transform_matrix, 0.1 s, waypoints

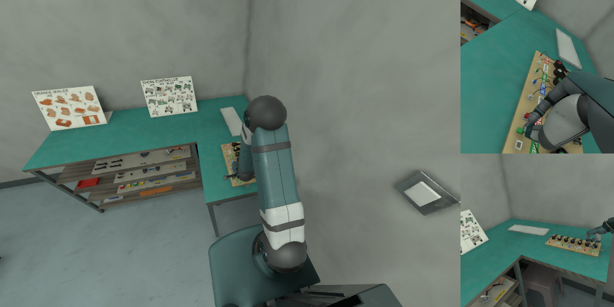R 497 11 64, 7 14 -99, 98 -22 3, 0, tips 16 38 122, 17 52 122, 6 44 73. Base. Head -14 49. Camera 15 154 836, 64 -16 -75, -25 -97 0
matrix: 0.212 0.975 0.066 0.497 0.965 -0.219 0.143 0.011 0.154 0.034 -0.988 0.064; gripper: 0.000; thumb: 0.016 0.038 0.122; index: 0.017 0.052 0.122; middle: 0.006 0.044 0.073
base: 0.000 0.000 0.000
head: -0.251 0.855

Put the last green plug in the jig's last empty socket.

matrix: 0.244 0.967 0.078 0.499 0.953 -0.254 0.165 0.010 0.179 0.034 -0.983 0.063; thumb: 0.016 0.045 0.120; index: 0.018 0.047 0.120; middle: 0.006 0.044 0.071
head: -0.258 0.856
